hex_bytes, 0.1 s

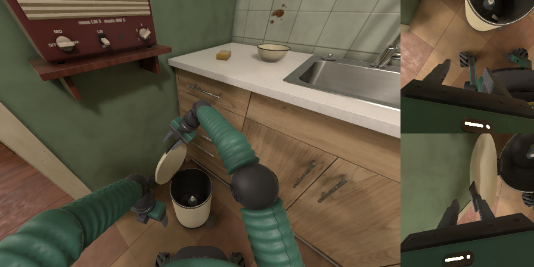R -144 490 486, -58 80 14, 69 58 -44, 40. L -178 635 207, 0 100 2, 96 0 -29, 78. Base. Head 0 41. Camera 1119, 0 66 75, 100 0 0

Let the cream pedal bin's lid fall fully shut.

800800800800800800A2F7FE7FD7FC8008008004A9800800800800800
